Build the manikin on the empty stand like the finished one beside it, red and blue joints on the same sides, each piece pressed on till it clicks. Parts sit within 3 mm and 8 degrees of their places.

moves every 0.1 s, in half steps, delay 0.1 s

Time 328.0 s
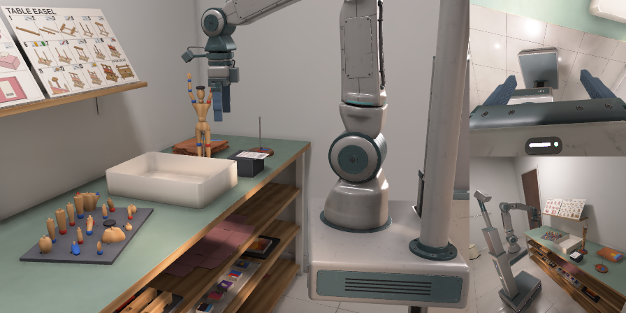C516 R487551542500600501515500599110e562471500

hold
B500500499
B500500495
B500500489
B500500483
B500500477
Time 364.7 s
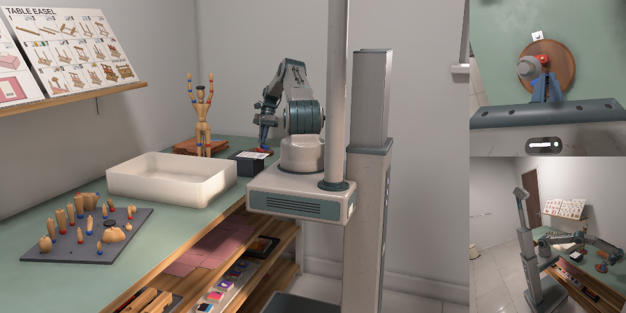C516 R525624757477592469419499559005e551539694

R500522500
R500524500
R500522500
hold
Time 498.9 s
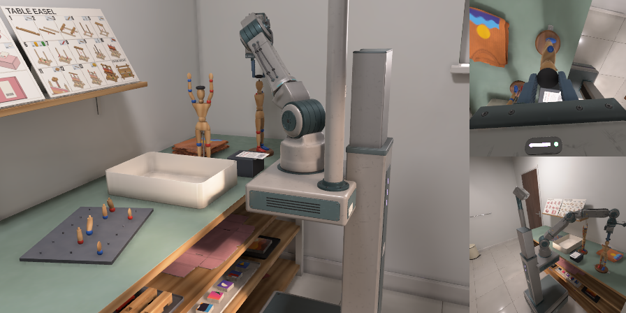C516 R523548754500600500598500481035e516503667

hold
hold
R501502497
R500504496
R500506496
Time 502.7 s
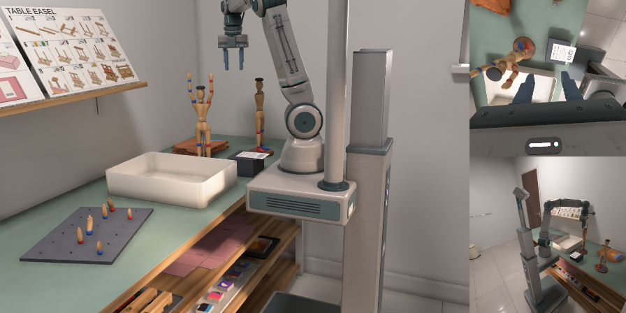C516 R494535694500600501598500482045e523475613

R426526383
R425530385
R425532385500498500484
R426536387
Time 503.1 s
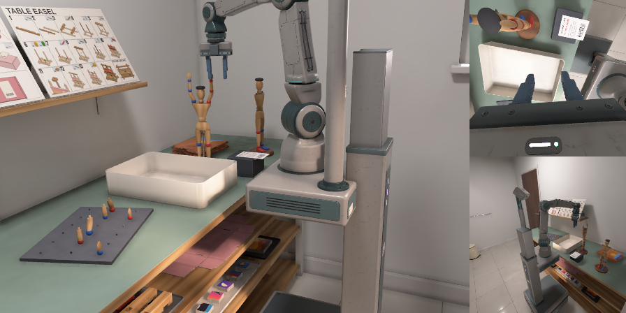C516 R478541670500600500598500483045e539471609

R424540388
R426544391
R426546391
R426548391498498501500
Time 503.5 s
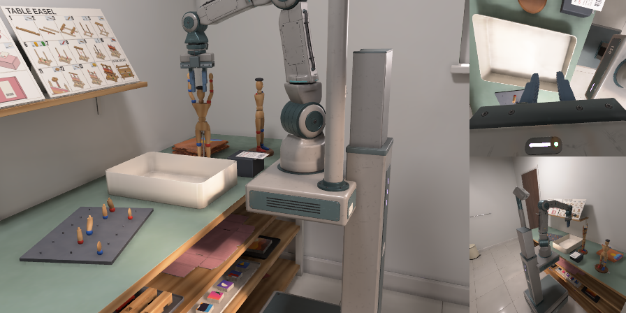C516 R462550647500600501599500483029e538471606

R426548391
R426552396e436514446
R426554396e433520439
R426556396
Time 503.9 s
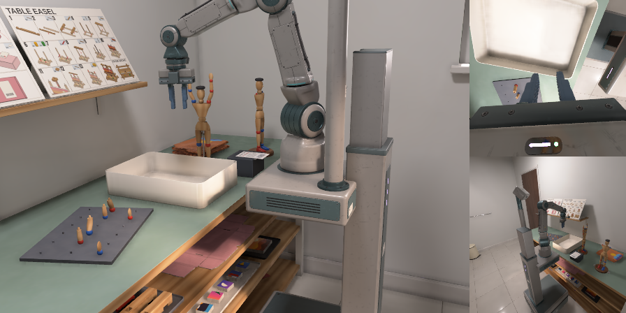C516 R447560625500600500599500484029e526473597

R427556398501498502500
R427558398
R425560399
R426562400498498501500
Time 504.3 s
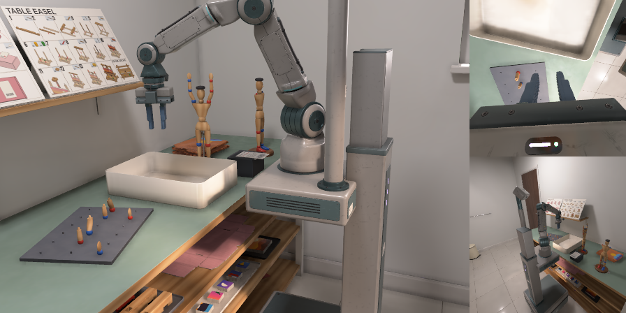C516 R431573603500600501599500485029e512480585

R426564402
R426566402
R426568402e435570443
R427568404
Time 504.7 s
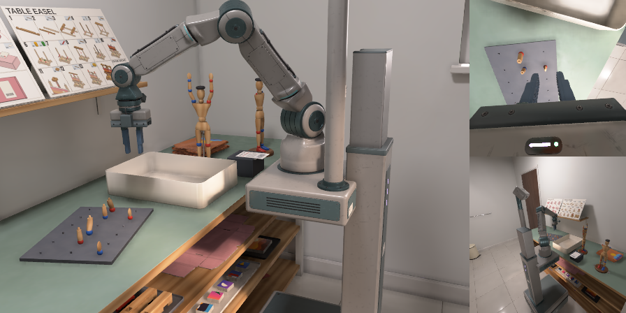C516 R415586582500600500599500486029e497492573

R428570406
R428572410
R430576414
R438572421
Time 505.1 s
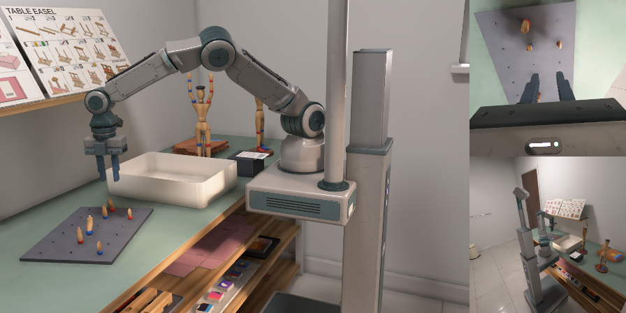C516 R400601562500600500599500486029e484509563

R446568433
R459556451
R470548466
R482534482
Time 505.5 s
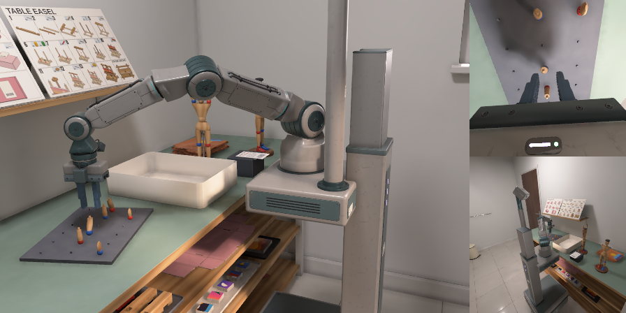C516 R390615549500600500599500486029e474527558

R491522491
R496510497500498500500
hold
hold
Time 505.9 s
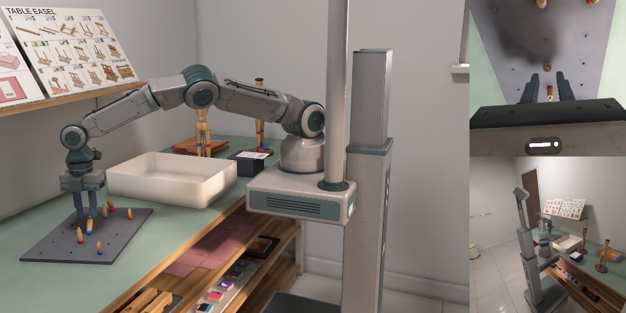C516 R388619547500600500599500487029e471533558

hold
hold
hold
R499500503
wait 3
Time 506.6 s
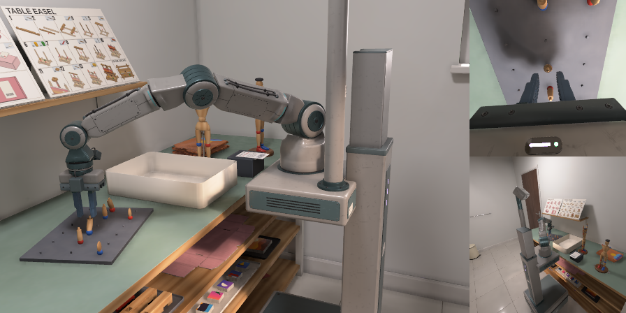C516 R388619547500600500599500487029e471533558

R501512502500502500500
R503526501
R503538501500502500500
R500540500
R500536500
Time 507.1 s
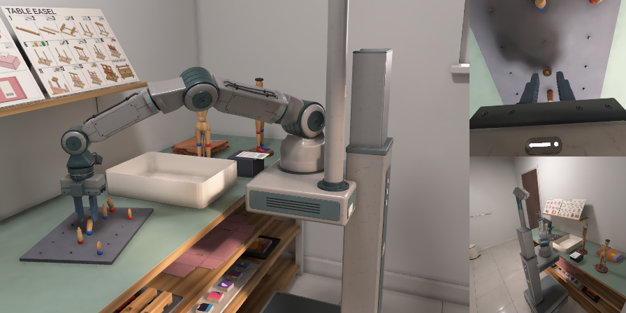C516 R389624547500600500599500486029e470535558

R500526500
R501514502
R501506502
hold
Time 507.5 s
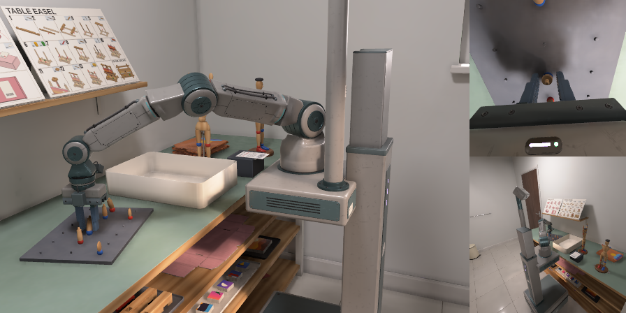C516 R389630547500600500599500485029e469539558

hold
R500498500500500500471
hold
hold
